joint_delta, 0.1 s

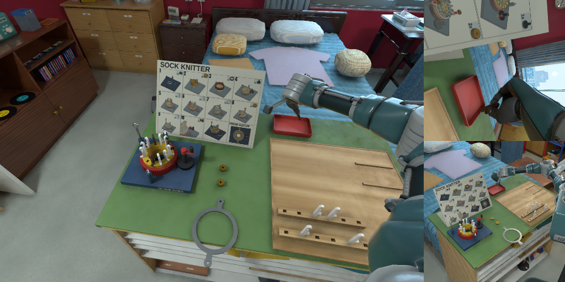R joints 79 65 -95 74 40 -54 30, 616 -553 139, -9 -54 -83, 99 -17 0, 0, tips 15 37 125, 16 57 126, 7 44 66, -10 42 59, -22 41 53. Torso joints 710. Base. Head -20 47. Camera 128 -33 651, 64 -23 -73, -34 -94 0

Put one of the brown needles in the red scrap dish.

R470471499380505593440501t501508498i501492498m500500500r500500500l500500500 B500500500
